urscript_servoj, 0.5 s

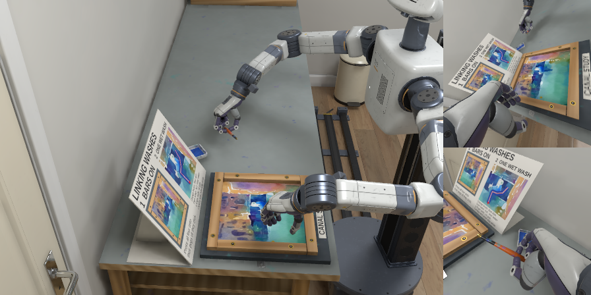R joints 71 39 -78 94 -120 53 -124, 628 -79 915, -6 34 -94, 99 17 0, 0, tips 18 37 105, 19 56 107, 6 45 63, -10 43 56, -22 42 51. L joints 65 74 -54 79 110 -78 -53, 538 462 1003, 0 0 -100, -57 82 0, 40, tips 15 -19 124, 21 -74 125, 4 -74 125, -12 -75 122, -27 -77 109. Torso joints 676. Base. Camera 788 1311 1934, -8 -79 -61, -99 10 -1
servoj([1.2452, 0.6774, -1.3584, 1.6429, -2.0995, 0.9192, -2.1670]) # right
rq_move(255) # right
set_thumb([0.018, 0.037, 0.105]) # right
set_index([0.019, 0.056, 0.107]) # right
set_middle([0.006, 0.045, 0.063]) # right
set_ring([-0.010, 0.043, 0.056]) # right
set_little([-0.022, 0.042, 0.051]) # right
servoj([1.1387, 1.2879, -0.9351, 1.3774, 1.9206, -1.3662, -0.9289]) # left
rq_move(148) # left
set_thumb([0.015, -0.019, 0.124]) # left
set_index([0.021, -0.074, 0.125]) # left
set_middle([0.004, -0.074, 0.125]) # left
set_ring([-0.012, -0.075, 0.122]) # left
set_little([-0.027, -0.077, 0.109]) # left
set_torso([0.676])
set_base([0.000, 0.000, 0.0000])

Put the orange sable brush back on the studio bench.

servoj([1.3041, 0.7351, -1.4061, 1.4745, -2.1473, 0.9853, -2.3093]) # right
set_thumb([0.020, 0.052, 0.098]) # right
set_index([0.023, 0.039, 0.094]) # right
set_middle([0.006, 0.045, 0.062]) # right
set_ring([-0.011, 0.042, 0.056]) # right
rq_move(147) # left
set_thumb([0.015, -0.018, 0.124]) # left
set_middle([0.004, -0.075, 0.125]) # left
set_little([-0.027, -0.076, 0.109]) # left
